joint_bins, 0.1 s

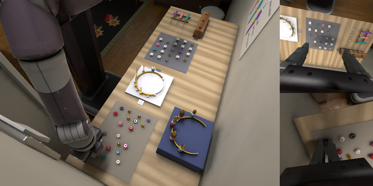R joints 49 57 46 56 0 21 -50, 327 -501 804, 0 0 -100, 0 100 0, 14. L joints -10 17 14 128 1 21 9, 345 135 1062, 0 0 -100, 0 100 0, 94. Torso joints 832. Base. Camera 518 -566 1398, -22 49 -84, 90 44 3

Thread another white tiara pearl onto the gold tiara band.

126 120 132 135 128 125 130 21 128 128 128 128 128 128 128 255 128 128 128 128
